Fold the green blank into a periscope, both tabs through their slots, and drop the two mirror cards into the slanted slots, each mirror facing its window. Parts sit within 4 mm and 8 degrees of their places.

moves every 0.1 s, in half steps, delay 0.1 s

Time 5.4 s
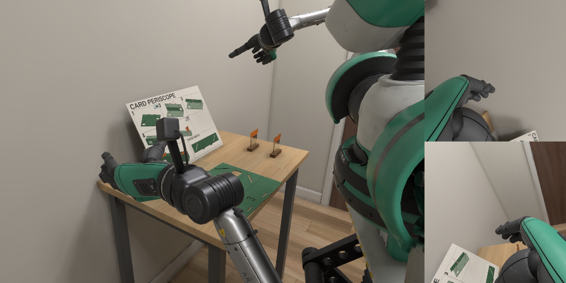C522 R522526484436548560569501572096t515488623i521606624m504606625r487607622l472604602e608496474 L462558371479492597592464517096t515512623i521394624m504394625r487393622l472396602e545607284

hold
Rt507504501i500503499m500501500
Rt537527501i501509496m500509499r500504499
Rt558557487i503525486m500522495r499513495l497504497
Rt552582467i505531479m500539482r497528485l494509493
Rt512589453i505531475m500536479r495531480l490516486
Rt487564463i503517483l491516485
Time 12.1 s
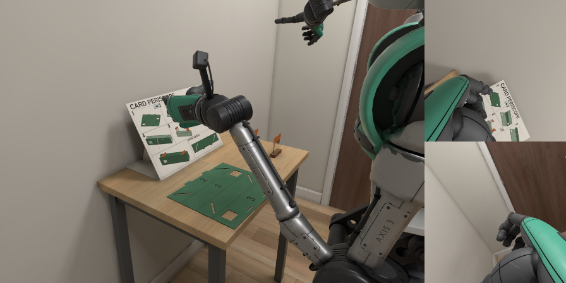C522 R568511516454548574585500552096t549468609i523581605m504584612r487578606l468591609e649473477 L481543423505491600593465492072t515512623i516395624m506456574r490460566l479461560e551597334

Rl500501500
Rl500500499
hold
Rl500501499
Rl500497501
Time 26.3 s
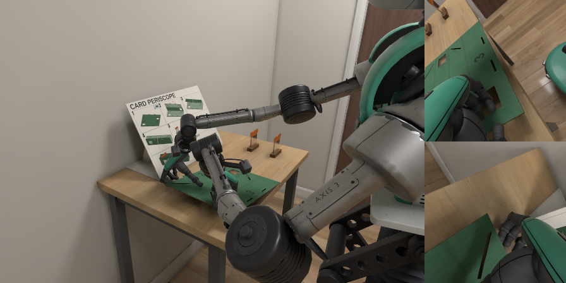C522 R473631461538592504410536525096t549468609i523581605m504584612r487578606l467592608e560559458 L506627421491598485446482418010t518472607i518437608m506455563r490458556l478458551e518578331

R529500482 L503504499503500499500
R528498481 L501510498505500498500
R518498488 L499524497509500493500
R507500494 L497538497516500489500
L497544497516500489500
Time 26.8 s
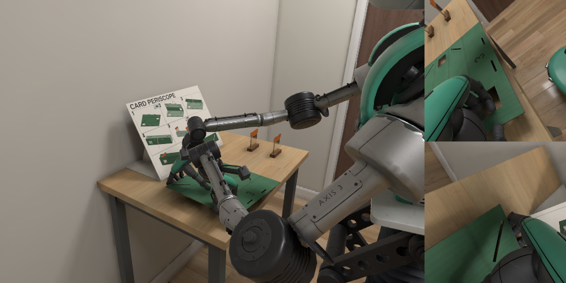C522 R479631457537593504410535525096t549468609i523581605m504584612r487578606l467592608e566565464 L506630421494599490446488417010t518472607i518437608m506455563r490458556l478458551e519578330

L499538497515500491500
L501522498509500493500
L501508498
hold
Lt499495496r500499500
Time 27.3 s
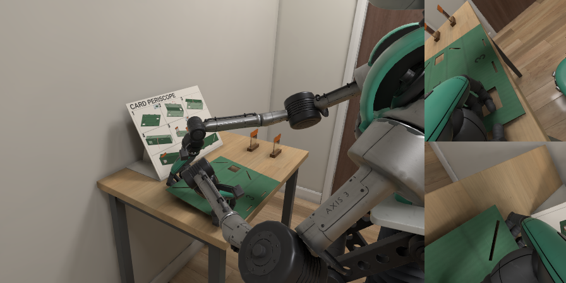C522 R479632457538593504410536525096t549468609i523581605m504584612r487578606l467592608e566565464 L506637421500600499445499416010t518471607i518437608m506455563r490457556l478458551e522581327

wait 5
Lt499497498i501505498
L500498500t500499500i500501500
Lt500501500i500499500
L500496500t500502500i500498500
Lt500503500i500497500
L500496500t499506500i499493500m500501504r500501502l500501502
L500496500t499506500i499492499m500500506r500500504l500502505
L500492500t499504499m500500506r500501504l500501504
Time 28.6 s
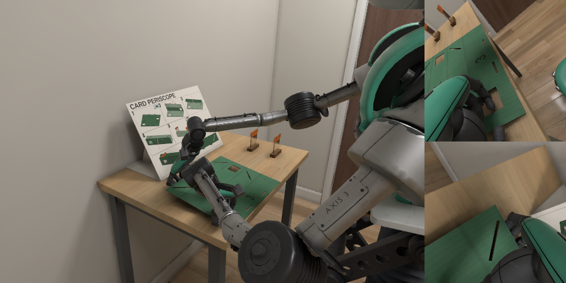C522 R479632457538593504410536525096t549468609i523581605m504584612r487578606l467592608e566565464 L506636421500600499445499416017t517476607i517432608m506456565r490458557l478459552e522581327

L500478500m500500506r500503504
L499464502503498499500m500501505r500502504l501501503
L490464509508492497500m500501504r500501505
L478474515511484494500l501501503
L474480519515480491500m500500501r500500502
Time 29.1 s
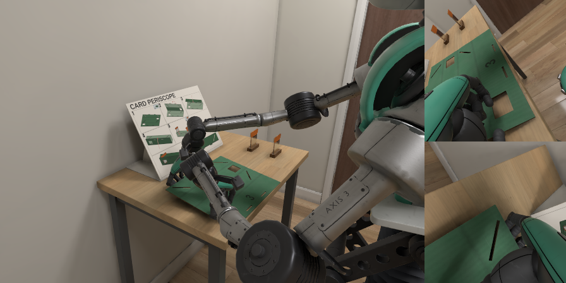C522 R479632457538593504410536525096t549468609i523581605m504584612r487578606l467592608e566565464 L504629422501600502449503414021t517479607i517428607m506457573r490460564l479461558e521580326

L473482521517478492500r500500501l500500502
L473482521517478492500
L474482519514480493500
L484488513509488495500
hold
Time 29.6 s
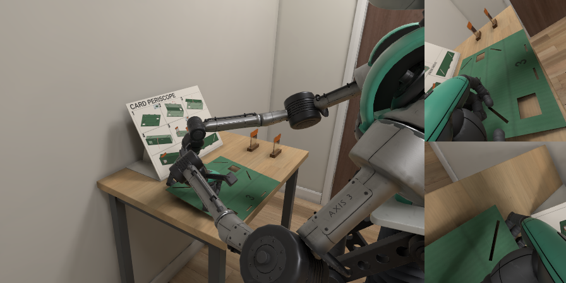C522 R479632457538593504410536525096t549468609i523581605m504584612r487578606l467592608e566565464 L497625428507598516466517407021t517479607i517428607m506457574r490460566l479461560e523581326

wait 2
Lt504498501i500497502m500500501
Lt526485503i499482508m500501515r500501505l500500501
Lt545465496i501454505m498472546r498491535l500500514
Lt546447483i504443494m497419545r494449554l492478540
Lt524439469i508454487m499397516r493405533l483435537
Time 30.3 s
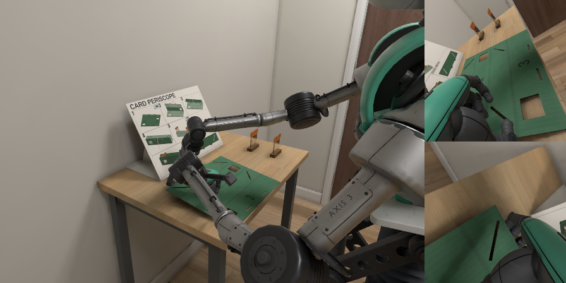C522 R479632457538593504410536525096t549468609i523581605m504584612r487578606l467592608e566565464 L497625428507598517467518407019t541466610i516408616m506456593r490461575l479462563e523581326

Lt499448468i508476487m501420488r494404498l481422514
Lt489468479i507488490r498441477l487437487
Rt510500497 Lt493488491i503497498m500493494l496474484
R497500488 Lt497505505i495520516m499521512r497488491l500493494
Lt493522513i491554529m499569514r500531506l502519512
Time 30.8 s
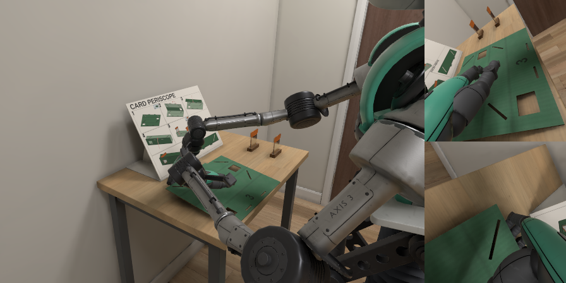C522 R479631458538592504410536524096t534467612i523581605m504584612r487578606l467592608e566565464 L497625427507599516467517407028t561399574i526359600m505353608r485375614l460381589e523581326

Lt481536514i492581523m501596482r505588498l511561511
Lt469544503i497573508m502578455r507589462l516578483
Lt470537496i500544498m502537454r505559448l513560462
Lt479524493i501516497r503527454l509524463
Li500505499r501502485l504503481
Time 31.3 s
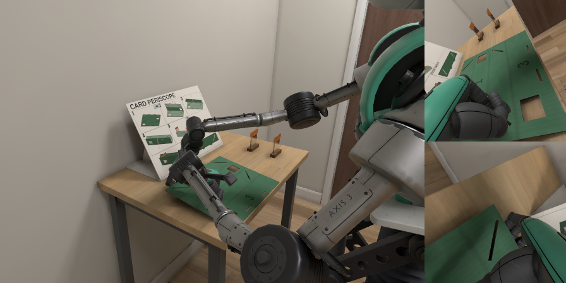C522 R479632457538592504410536526096t553469608i523581605m504584612r487578606l467592608e566565463 L497625428507598517466518408000t532444586i517447626m505455582r490458581l474459580e523581326

Lt495502495m501500497
L498500499507494499500t499501498l500499496
L496504500517486496500t499501499l500499498
L494506499522482494500
L492508499524480495500t499500499
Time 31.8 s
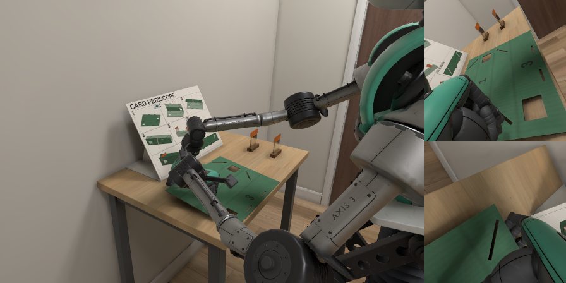C522 R479632457538593504410536525096t550468609i523581605m504584612r487578606l467592608e566565463 L497625428507597522471523407000t522456581i517453624m507456575r490460566l477461560e525583324

L492510499526478496500
L492512499527478494500
L492518499525480493500
L494528499521484496500
L496528500516488498500
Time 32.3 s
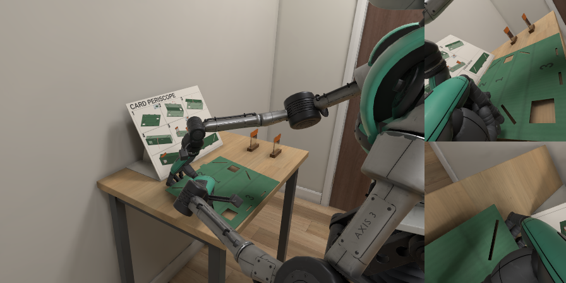C522 R479632457538593504410536525096t550468609i523581605m504584612r487578606l467592608e566565463 L494628429505589544490545411000t521456580i517453624m507456574r490460566l478461559e534588319

L497516501
hold
hold
Li500498501
L502502501
L502508501
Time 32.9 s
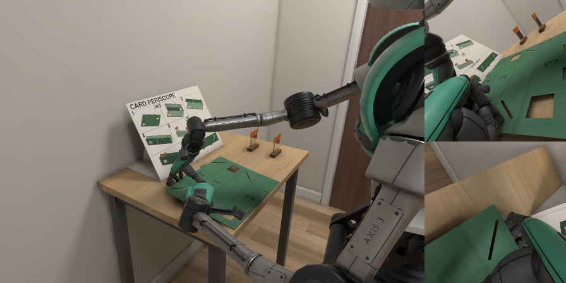C522 R479632457538592504410536525096t550468609i523581605m504584612r487578606l467592608e566565463 L493632429503586551495551414000t521456580i517453624m507456574r490460566l478461559e538590320

L502514501
L500516500
R500498500 L500516500i499499500
L500516500
L501516498
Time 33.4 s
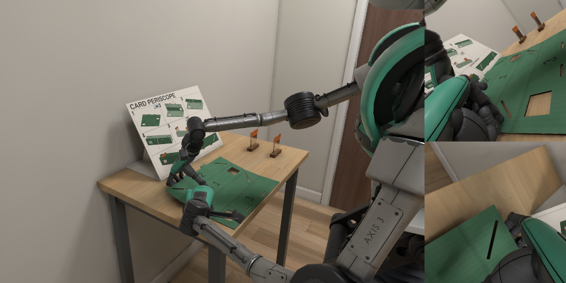C522 R479632457538592504410536525096t550468609i523581605m504584612r486579606l467592608e566565463 L493634429503586551495551414000t521456580i517452625m507456574r490460566l478461559e539591321

hold
L500516500i500502500
hold
Li500501500
hold
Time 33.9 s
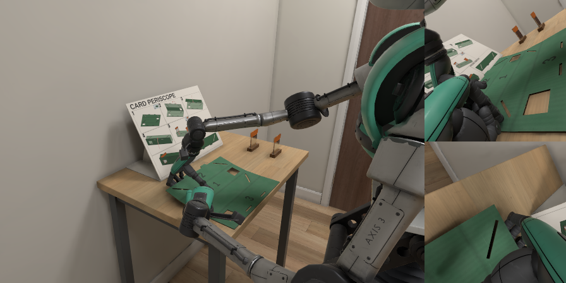C522 R479632457538592504410536525096t550468609i523581605m504584612r486579606l467592608e566565463 L493634429503586551495552414000t521456580i517452625m507456574r490460566l478461559e539591321

R499492502500498500500 L500520500
R501484503500496500500 L500524500
R506470501 L500526500i500501500
R511458496i500499500 L502528501
R514452493 L501530503
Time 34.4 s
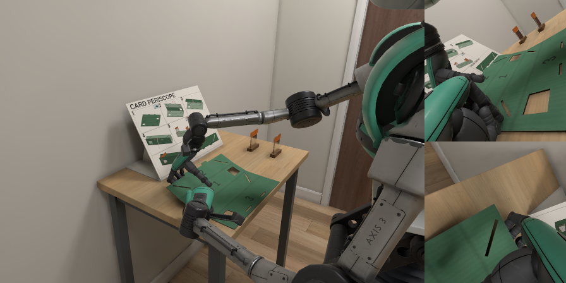C522 R480627456538593505410536524096t550468609i523582605m504584612r486579606l467592608e567565465 L493635429503585552495552415000t521456580i517451625m507456574r490460566l478461559e539591321

R518454488r500500499
R522456485500500500500 L500532500
R525460482
R528464481e518500525
R530468480r500499500
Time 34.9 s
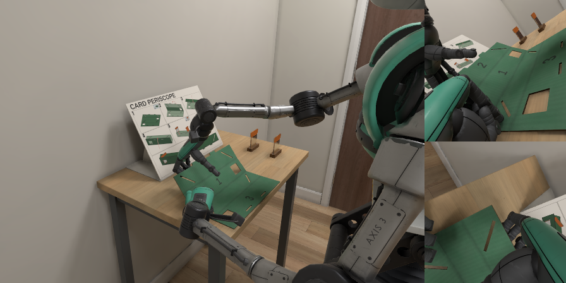C522 R487616452537593505409535524096t550468609i523583606m504584612r486579605l467592608e571566471 L493635429503585552495552415000t521456580i517451625m507456574r490460566l478461559e540591321

R534472477 L502532501
R535478474
R537482475
R536486476
R522494485
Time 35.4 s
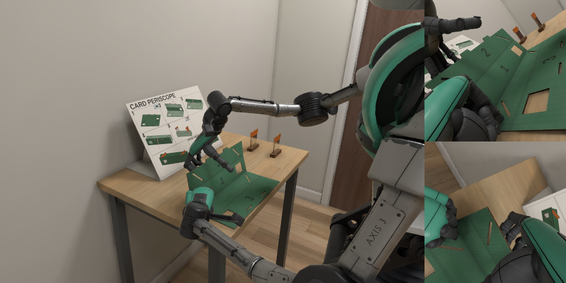C522 R497609446537593505409535524096t550468609i523584606m504584612r486578606l467592608e576568476 L493635429503585552495553415000t521456580i517451625m507456574r490460566l478461559e540591321

R503502499
R470512520
R445524537 Li500502499
R435536544 L499534502
R441546540
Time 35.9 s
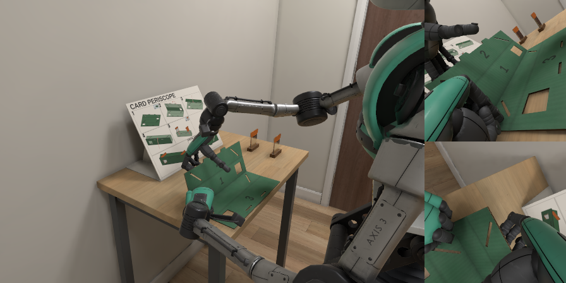C522 R492612449538592505410536524096t550468609i523581605m504584612r486578606l467592608e575567475 L493635429503585552495552415000t521456580i517451625m507456574r490460566l478461559e540591321

R453546532 Li500502499
R466542524
R478526517
R488512508
hold
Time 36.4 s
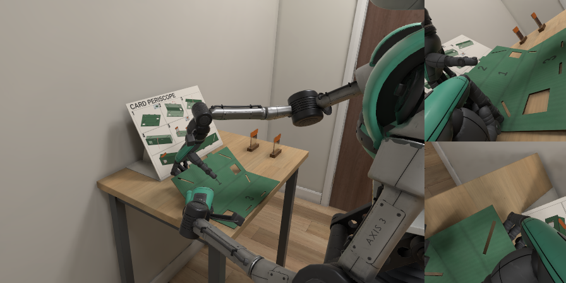C522 R483620455538592505410536524096t550468609i523581605m504584612r486578606l467592608e569565469 L493635429503585553495553415000t521456580i517452624m507456574r490460566l478461559e539591322

Li500501500
hold
hold
R494504504 Li500501499
R491506505 Li500502499
R491506505
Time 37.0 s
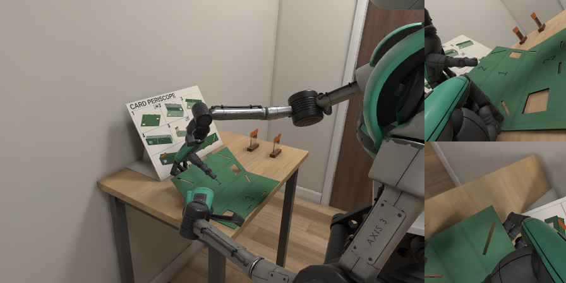C522 R483620455537593505410535524096t550468609i523580605m504584612r486578606l467592608e569565469 L493635429503585553495553415000t521456580i517451625m507456574r490460566l478461559e540591321

Li500502499
hold
hold
R497504503 L494498504
L487468510496498500500
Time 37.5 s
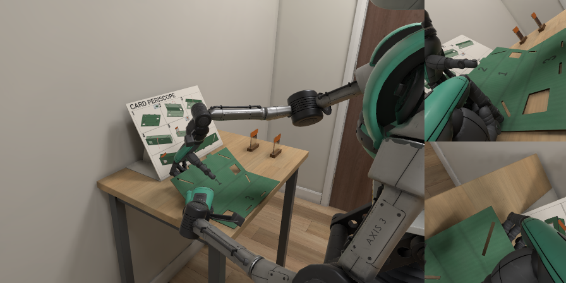C522 R483621455537593505409535524096t550468609i523580605m504584612r486578606l467592608e569565469 L493635429503585552495552415000t521456580i517452625m507456574r490460566l478461559e539591322

L472462520504494500500i500500499
L462474523514488502500i500499500
L460488522519486502500
R501500498 L461492520517486501500
R493508501 L469502517511492500500i499497501
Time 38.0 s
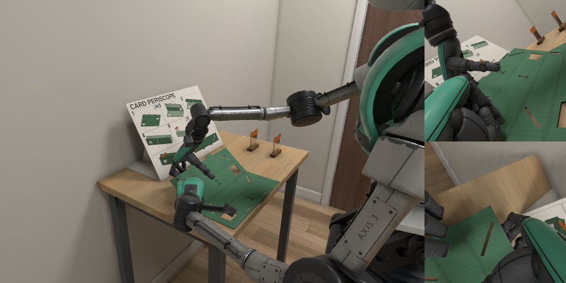C522 R482621455538593505410536524096t550468609i523580605m504584612r486578606l467592608e569565469 L485629434498581559502559419000t521456580i518455623m507456574r490460566l478461559e538592325

R486518503 L479514513
R481530503 L487516510i500498501
R480540502 L491512507
R481544498 L491508505i500498501
R486540498 L494510504
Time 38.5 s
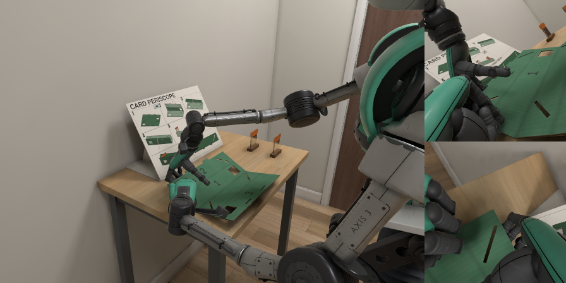C522 R478628456538592505410536524096t550468609i523580605m504584612r486578606l467592608e566564464 L480631437497579562504562421000t521456580i518453624m507456574r490460566l478461559e538592332

R490524498 L496512505
R494508498 L496510505
L497506503
hold
hold
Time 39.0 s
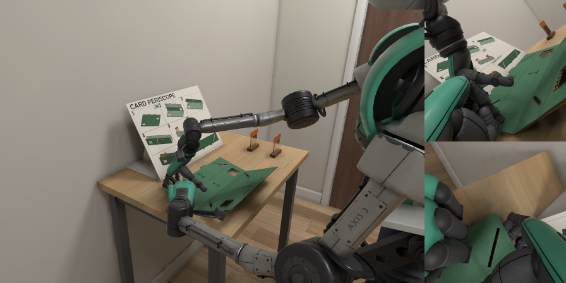C522 R476632455538592505410536524096t550468609i523580605m504584612r486579606l467592608e563564460 L479633438497579562504562421000t521456580i518453624m507456574r490460566l478461559e537592334

Li499498500
hold
R501500498
R503498497 Li499497501
R503498497
hold
Li499497501
hold
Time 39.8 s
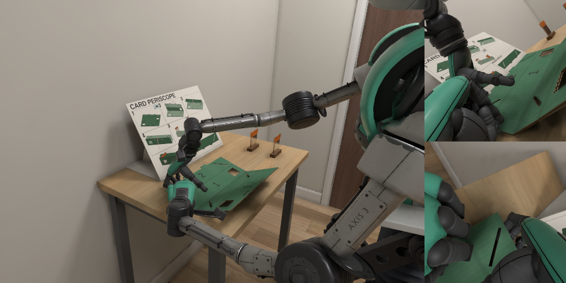C522 R477632455538593505410536524096t550468609i523580605m504584612r486579606l467592608e564564460 L479633438497579562504562421000t521456580i517452625m507456574r490460566l478461559e537592334

L500504500
L500508500
L500514500
R500498500 L500518500
L499522502
L499526502i500501499
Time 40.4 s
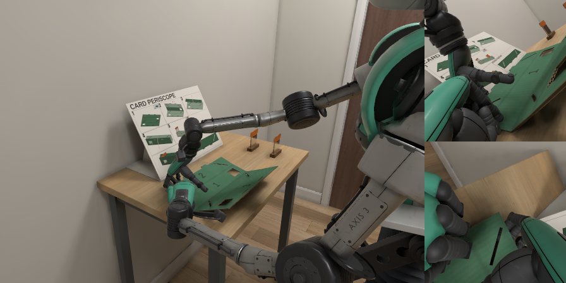C522 R477632455538592505410536524096t550468609i523581605m504584612r486580606l467592608e564564460 L479634438497578562504562422000t521456580i517450625m507456574r490460566l478461559e537592335

L501528503i500502499
hold
Li500504499
hold
Li501505499
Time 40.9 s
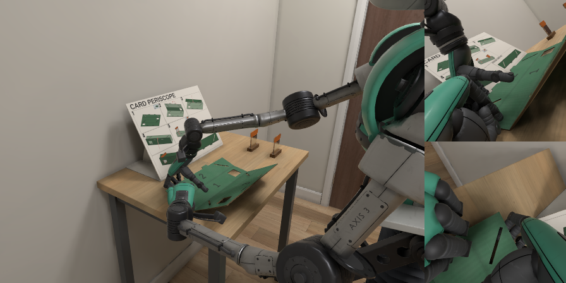C522 R477632455538592504410536524096t550468609i523582606m504584612r486580606l467592608e563564460 L479635438497578563504563422000t521456580i517449626m507456574r490460566l478461559e538592335

R496494498 Li500504499
R501486498501502503500 L501528503i501506498
R503476497501506503500 L500532500
R509470493 L500534500i501506498
R511470490r501498499 Li501507498
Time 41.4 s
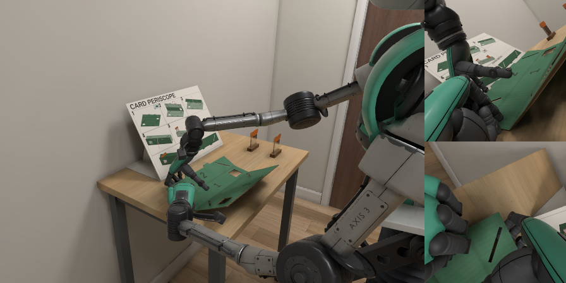C522 R478630454538592504410536526096t550468609i523584606m504584612r486581606l467592608e565565462 L479635438497577563503563423000t521456580i517448626m507456574r490460566l478461559e538592336

R514474487i500495498e516502524 L499534502
R516476483r500499500 L499534502i501509497
R519480480r500500501 L499536502i501509497
R522486479i500494498r500499500
R525490478 Li501509497
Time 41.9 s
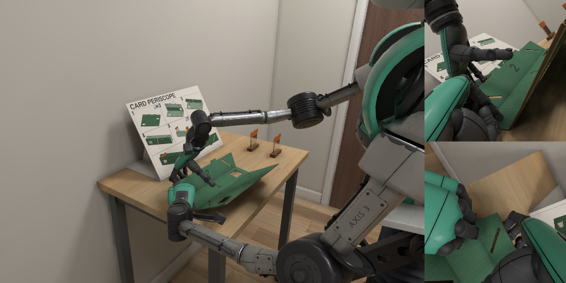C522 R484625451538592504410536527096t550468609i523587607m504584612r487580606l467592608e569566467 L479635438497577563503563423000t521456580i517450625m507456574r490460566l478461559e538592336

R525494478 Li502510496
R525500478
R525504478 L501534498i502510496
R517504486
R506504492 Li502513495
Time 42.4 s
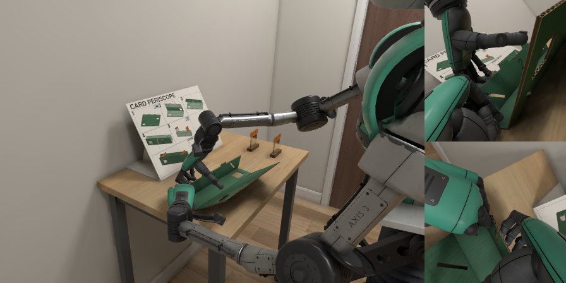C522 R490624447537593504410534528096t550468609i522591606m504586612r487578606l467592608e573569469 L479635438497577563503563423000t521456580i517449626m506457574r490460566l478461559e538592337

R488496502 Li502514495
R475486513 L500536500i502515494m500500501
R468478523 L500536500i501513495
R473470528 Li502513495
R484452526 Li503514495
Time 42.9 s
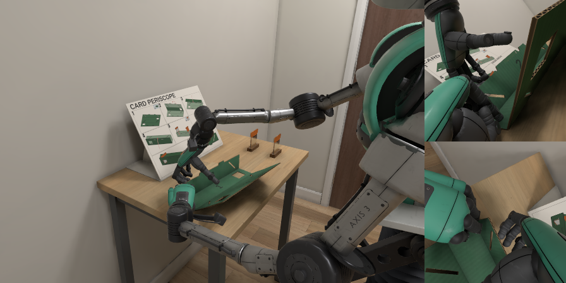C522 R486620450538593504410535527096t550468609i523585605m504584612r487578606l467592608e571567469 L479635438497577564503564423000t521456580i517449625m506457575r490460566l478461559e538592337

R498432521 Li503515494
R522422514
R540426508e523488543
R531454504 L502540496
R510484502
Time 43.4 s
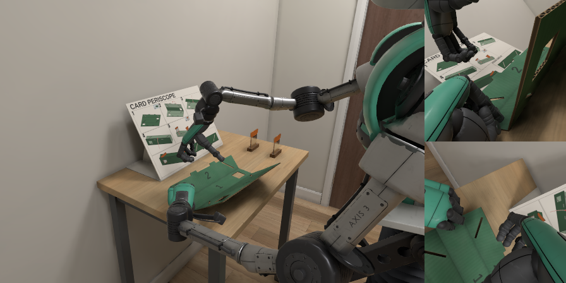C522 R491603453536593504410534526096t550468609i523581605m504584612r487578606l467592608e572563475 L479635438497577563503563423000t521456580i518452625m506457575r490460566l478461559e537592337

hold
hold
hold
hold
R494504504
R489506504
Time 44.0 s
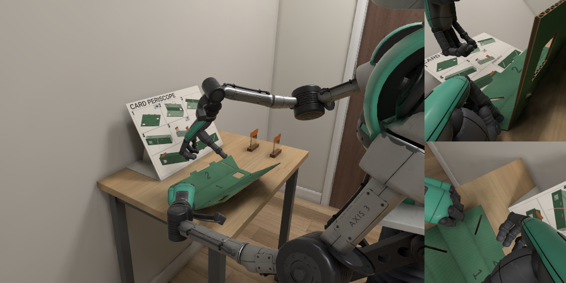C522 R491602453537593504410535526096t550468609i523581605m504584612r487578606l467592608e573563477 L479635438496577563503564423000t521456580i518452625m506457575r490460566l478461559e537592337

hold
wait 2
Ri500500501l500499500
Rt497501502i499502506m500496499r500499500
Rt487507508i497510516m500481492r500489496l501493502
Rt480513511i494519518m501468480r501473484l504469499
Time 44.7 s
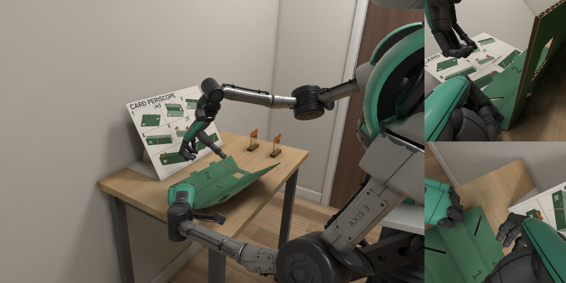C522 R491602453537593504410535526096t548468610i523582609m504582611r487578606l467591608e573563476 L479635438497577563503564423000t521456580i518452625m506457575r490460566l478461559e537592337

Rt476516511i493521511m502466469r503465473l510449479 Li502512494
Rt477513507i495513504m502478473r503475469l511456455 Li502512495
Ri498505500m501491483r502488478l504478455 Li501511495
Rm500497492r501497490l502497475
Rr500499494l502502491 Li502510495
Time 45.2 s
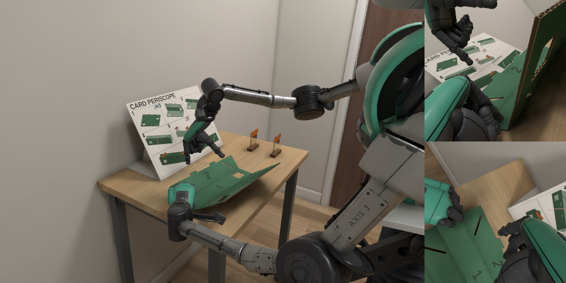C522 R491602453537593504410535526073t517486623i515605624m506544577r490541571l478538565e573563476 L479635438497577563503564423000t521456580i517451625m506457575r490460566l478461559e537592337

R498504499500502500500t499504501i500498501r500499496l501501496 Li502511495
R515508485506504511500t499509502i499493501
R537514466512508523500t499512501i499488501 Li502514494
R548516455514510528500t500513500i500487498
R548514453513510530500t500511497i500489493 Li502515494
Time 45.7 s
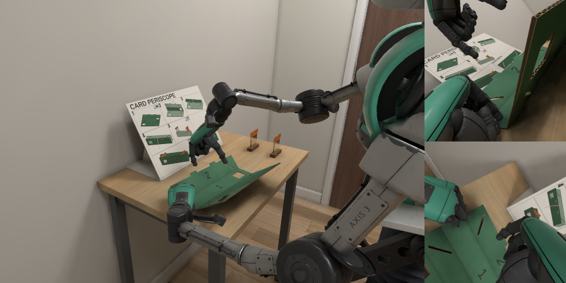C522 R496603448527596508408523532056t515497625i515594626m506543574r490540566l479539560e578566478 L479636438497577564503564423000t521456580i516448625m506457575r490460566l478461559e538592337

R548514453513510530500t500510491i500489485
R549516451513508530500t501512483i501490484 Li503516494
R547516451514508528500t500509485i500497492
R545522452514510528500t500504492i501498496e524524491 Li503516494
R532540455512508523500t499501500i500498500
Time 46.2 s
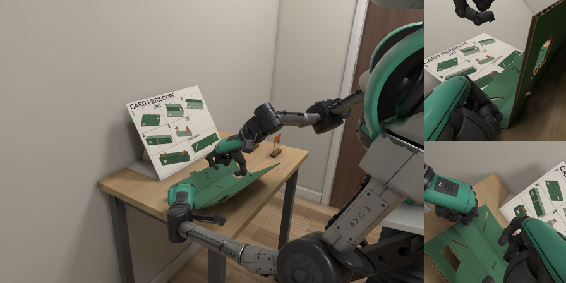C522 R509606435500598519409492541031t516515608i516579609m506543574r490540566l479539560e589575479 L479635438497577564503564423000t521456580i517449626m506457575r490460566l478461559e538592337

R517562461508506517500t500506501i501492497m500500498r500500498l500500498 Li503517493
R488576482505504509500t500503499i500499500m500500499r500500499l500500499 Li504518493
R467574505t501507497i501495498m500500498r500500498l500500498
R471548512t500498498i499504500m500500501r500500501l500500501
R486520507t500497499i500503500 Li503515494
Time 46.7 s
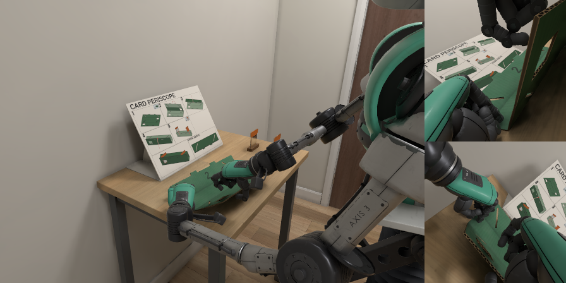C522 R509622430490596525413479544023t516520607i516574607m506543573r490540565l479539558e592581474 L479635439497577564503564423000t521456580i517452624m506457575r490460566l478461559e537592337

hold
Li503514494
L501534494
L505500493
L510464491494502498500i504516493
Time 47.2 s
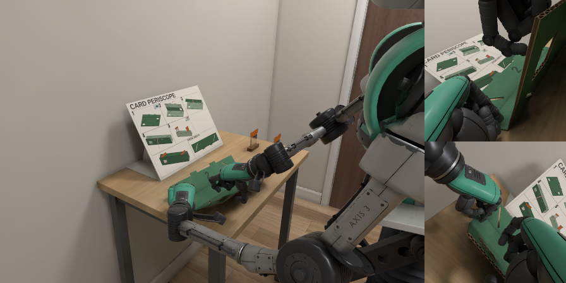C522 R509623430490596524412480544029t516516607i516578608m506543574r490540566l478539559e592581474 L479635438497578563504563422000t521456580i517451625m506457575r490460566l478461559e537592337

L520458485495512496500i504515493
L530472476496524494500i500501499
L534490471494530493500i499495502
R502502501 L531494474494532493500i499493503
R503510499 L523504482493534491500i499493503
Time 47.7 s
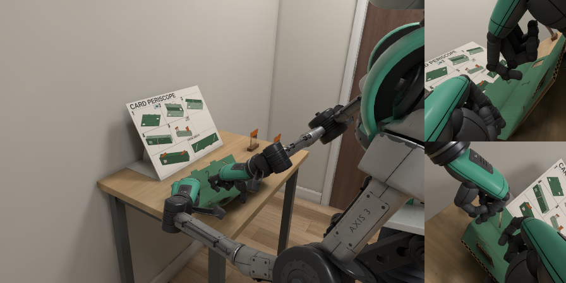C522 R509622430490597524412480544029t516516607i516578608m506543574r490540566l478539559e592581474 L485629433510580559493559420000t521456580i519460621m506457575r490460566l478461559e535590330

R504516495 L514516487491536485500
R508526492e503502499 L508518492489536484500
R510534491 L504514495488534486500
R509540493 L502514496490532487500i499499501
R508540492 L503514497490530487500i499499501
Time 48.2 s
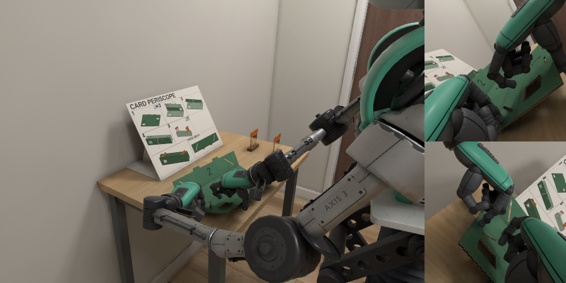C522 R510629429490597524412480544029t516516607i516578608m506543574r490540566l478539559e593582473 L489632430536581546475556421000t521456580i518454624m506457575r490460566l478461559e525584339

R500530489 L506516496492520492500
R492516488 L506516496i500499500
R491506492 L505514493
hold
hold
